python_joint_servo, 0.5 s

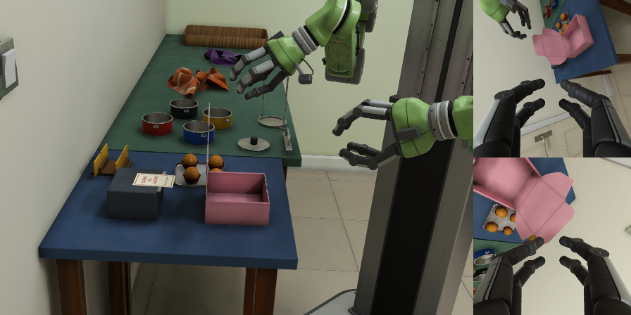R joints -31 -61 96 94 -2 -129 50, 432 -199 301, 58 -50 -64, 81 24 54, 23, tips 18 -20 147, 18 19 147, -18 20 146, -18 -20 147. L joints 24 -28 83 66 123 -137 -11, 480 131 301, 28 -86 -42, -13 40 -91, 23, tips 18 20 147, 18 -19 146, -18 -19 146, -18 20 146. Torso joints 708. Base. Camera 1209 648 652, -61 -67 -42, -75 65 5
right.servo_j([-0.542, -1.059, 1.677, 1.644, -0.034, -2.253, 0.875])
right.gripper.move(0.023)
right.move_thumb(0.018, -0.020, 0.147)
right.move_index(0.018, 0.019, 0.147)
right.move_middle(-0.018, 0.020, 0.146)
right.move_ring(-0.018, -0.020, 0.147)
left.servo_j([0.426, -0.481, 1.444, 1.155, 2.154, -2.400, -0.190])
left.gripper.move(0.023)
left.move_thumb(0.018, 0.020, 0.147)
left.move_index(0.018, -0.019, 0.146)
left.move_middle(-0.018, -0.019, 0.146)
left.move_ring(-0.018, 0.020, 0.146)
torso.move(0.708)
base.move(0.000, 0.000, 0.000)

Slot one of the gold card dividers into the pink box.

right.servo_j([-0.435, -1.015, 1.682, 1.637, 0.016, -2.239, 0.796])
right.gripper.move(0.015)
right.move_thumb(0.018, -0.017, 0.146)
right.move_index(0.018, 0.016, 0.146)
right.move_middle(-0.018, 0.016, 0.146)
right.move_ring(-0.018, -0.016, 0.146)
left.servo_j([0.426, -0.478, 1.452, 1.151, 2.160, -2.405, -0.178])
left.move_index(0.018, -0.020, 0.146)
left.move_middle(-0.018, -0.020, 0.146)
torso.move(0.705)
